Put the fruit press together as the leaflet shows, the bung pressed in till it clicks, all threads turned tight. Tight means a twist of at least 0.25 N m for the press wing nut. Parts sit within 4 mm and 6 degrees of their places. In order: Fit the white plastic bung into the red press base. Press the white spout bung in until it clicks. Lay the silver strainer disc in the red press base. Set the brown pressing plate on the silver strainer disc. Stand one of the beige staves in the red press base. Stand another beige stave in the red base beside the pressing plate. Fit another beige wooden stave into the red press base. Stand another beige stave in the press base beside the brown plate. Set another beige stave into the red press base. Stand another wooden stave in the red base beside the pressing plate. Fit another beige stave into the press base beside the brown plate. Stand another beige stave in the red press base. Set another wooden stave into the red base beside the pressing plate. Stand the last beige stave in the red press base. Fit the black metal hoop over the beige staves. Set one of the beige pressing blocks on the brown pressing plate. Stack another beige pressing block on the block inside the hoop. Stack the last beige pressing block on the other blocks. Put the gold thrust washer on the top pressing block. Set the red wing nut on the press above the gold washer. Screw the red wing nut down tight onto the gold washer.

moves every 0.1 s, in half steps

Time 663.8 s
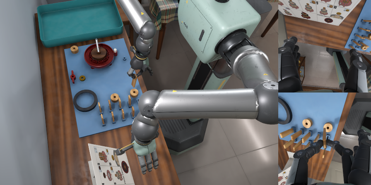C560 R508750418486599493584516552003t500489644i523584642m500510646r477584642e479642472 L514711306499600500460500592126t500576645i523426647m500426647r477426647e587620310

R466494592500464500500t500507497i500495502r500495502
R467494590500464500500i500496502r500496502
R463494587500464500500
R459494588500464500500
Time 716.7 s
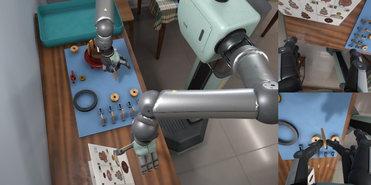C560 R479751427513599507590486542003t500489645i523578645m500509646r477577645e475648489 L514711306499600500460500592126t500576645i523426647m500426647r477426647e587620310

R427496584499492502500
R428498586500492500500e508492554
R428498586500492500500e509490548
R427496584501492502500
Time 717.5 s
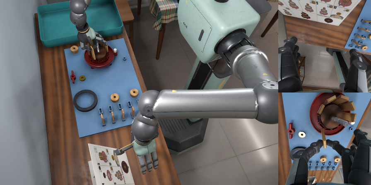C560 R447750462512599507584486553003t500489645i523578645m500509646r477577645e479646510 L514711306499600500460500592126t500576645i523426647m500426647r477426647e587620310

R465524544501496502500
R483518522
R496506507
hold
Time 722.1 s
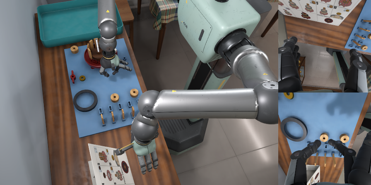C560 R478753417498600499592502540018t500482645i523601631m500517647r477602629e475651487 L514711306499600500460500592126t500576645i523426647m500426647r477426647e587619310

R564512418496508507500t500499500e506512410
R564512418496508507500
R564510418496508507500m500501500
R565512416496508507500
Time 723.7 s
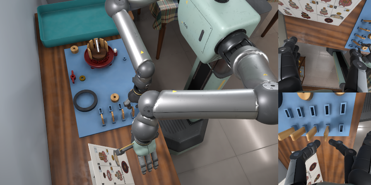C560 R507765377485599496595516527020t500480645i523601631m500518647r477602629e489661439 L514711306499600500460500592126t500576645i523426647m500426647r477426647e587620310

R501540504t500505500m500494500
R501534504t500505500
R501520504t500505500m500494500
Rt500505500m500494500
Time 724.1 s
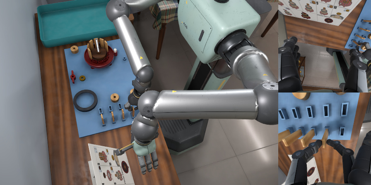C560 R507771378485599497595516528009t500485645i523600631m500511647r477602629e490666438 L514711306499600500460500592126t500576645i523426647m500426647r477426647e587620310

Rt500505500m500494500
Rt500503500m500498499
Rt500503498i500502498m500494497r500500501
Rt500506497i500499501m500489495r500497503
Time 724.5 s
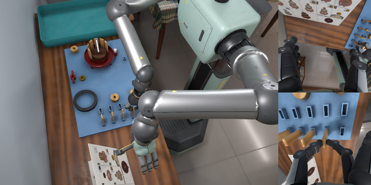C560 R507771378485599496595516528005t500487645i523600632m500510647r477602629e490665438 L514711306499600500460500592126t500576645i523426647m500426647r477426647e587620310

Rt500508496i500496504m500485493r500494505
R501496502i500493505r500494505
R501478502t500508497i500493505r500494505
R501454502i500493505r500494505
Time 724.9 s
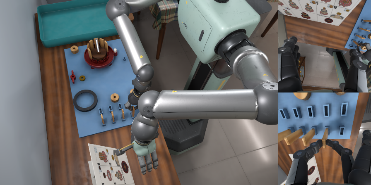C560 R507768378485599496595516528004t500488645i523593637m500509647r477596635e490665438 L514711306499600500460500592126t500576645i523426647m500426647r477426647e587620310

R499430502i500493504r500493505
R499420510i500493504r500493505e502430509
R489430539500504500500i500494504r500496503e494422528
R477448566500506500500i500493504r500496502e484426551
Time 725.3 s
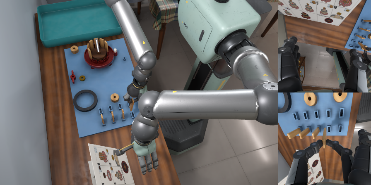C560 R506753383484599497595516526003t500488645i523585642m500509647r477589640e489651442 L514711306499600500460500592126t500576645i523426647m500426647r477426647e587620310

R470474587500508500500i500495503r500499501e473452569
R465490596500510500500i500498501r500499500e468476576
R466498601501510498500i500499500r500498501e466492586
R466498599501510498500e469496591
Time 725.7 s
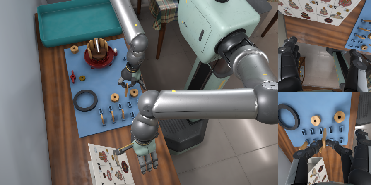C560 R498751403485599497597515520003t500488645i523581644m500509647r477586642e482644459 L514711306499600500460500592126t500576645i523426647m500426647r477426647e587620310

R466496599500510500500i500499500r500496502e474496593
R466496599502510501500i500498501e481494592
R466498601502510501500e486498596
R466498599500510500500i500498501r500497501e490508605
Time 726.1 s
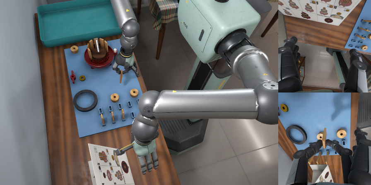C560 R490751424485599499598515512003t500488645i523579645m500509647r477583643e477643480 L514711306499600500460500592126t500576645i523426647m500426647r477426647e587620310

R464498600500510500500e496510611
R464496600500508500500r500497501
R464496598500508500500r500497501
R467498597499510502500
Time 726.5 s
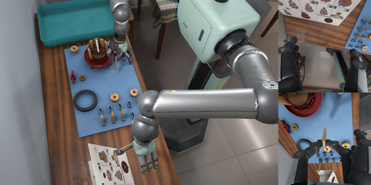C560 R482750445485599499599515506003t500488645i523578645m500509647r477579645e478644506 L514711306499600500460500592126t500576645i523426647m500426647r477426647e587620310

R467498597499510502500
R465496596500510500500
R466496599502510501500e542510595
R467500595502510501500
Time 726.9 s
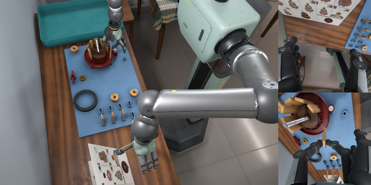C560 R474750466484599500599516498003t500488645i523578645m500509647r477578645e486648529 L514711307499600500460500592126t500576645i523426647m500426647r477426647e587620310

R475514574500508500500
R484526550
R491518525502502501500
R498506506
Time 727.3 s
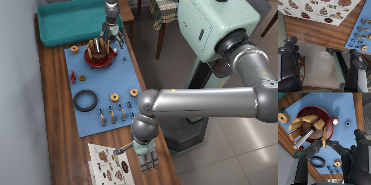C560 R471754475485599501599515495003t500488645i523578645m500509647r477578645e492652540 L514711307499600500460500592126t500576645i523426647m500426647r477426647e587620310

hold
hold
hold
hold
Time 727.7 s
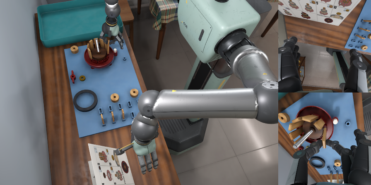C560 R471754475485599501599515495003t500488645i523578645m500509647r477578645e491652540 L514711306499600500460500592126t500576645i523426647m500426647r477426647e587620310

R498510501
R496522501
R498522499e494520498
R502516501e496522499
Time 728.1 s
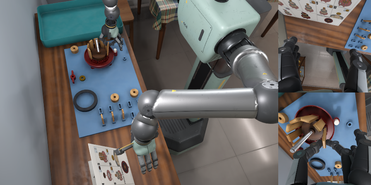C560 R470758475485599501599515495003t500488645i523578645m500509647r477578645e490655539 L514711306499600500460500592126t500576645i523426647m500426647r477426647e587620310

R504512501
R502510501
R498506501
R492502500
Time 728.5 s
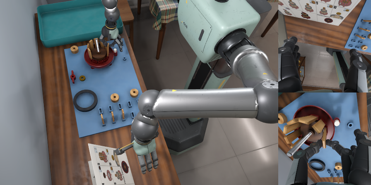C560 R470760475485599501599515495003t500488645i523578645m500509647r477578645e490657539 L514711307499600500460500592126t500576645i523426647m500426647r477426647e587620310

R490502499
R492508500
R495516503
R499520502499500502500
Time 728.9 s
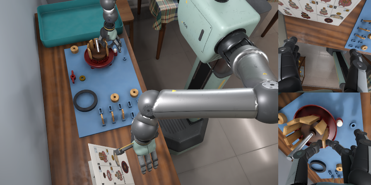C560 R468763475485599501599515495004t500488645i523578645m500509647r477578645e489657538 L514711306499600500460500592126t500576645i523426647m500426647r477426647e587620310

R502512501e497514497
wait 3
Rt500506497m500490496
Rt500502499m500497499
Rt500499500m500501500
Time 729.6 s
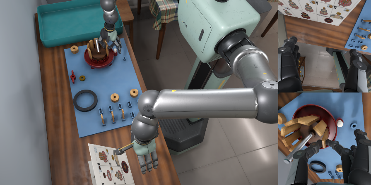C560 R468764475484599501599516495006t500487645i523578645m500510647r477578645e489659539 L514711306499600500460500592126t500576645i523426647m500426647r477426647e587620310

hold
Rt500499500m500501500
Rt500499500
Rt500497500m500503500
Rt500497500
Ri500503499m500503500r500503499
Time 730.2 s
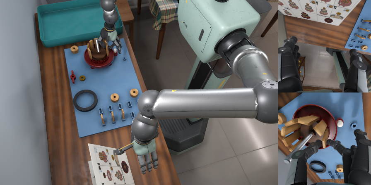C560 R468764475484599501599516495012t500483645i523578645m500513647r477578645e489659539 L514711306499600500460500592126t500576645i523426647m500426647r477426647e587620310

Rt500499500i500513493m500502500r500512494
R502496501i500517490r500514492
R502476501i500516489r500514492
R504456493i500510492m500501500r500513491
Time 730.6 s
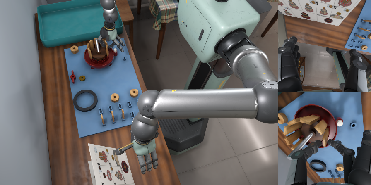C560 R468761475484599501599516495014t500483645i523595635m500514647r477594636e490658539 L514711307499600500460500592126t500576645i523426647m500426647r477426647e587620310

R513458460499496496500i500508493r500510492
R521474425500494492500
R524488405500492492500i500504497r500504496
R526496399500490492500r500502498e453484400
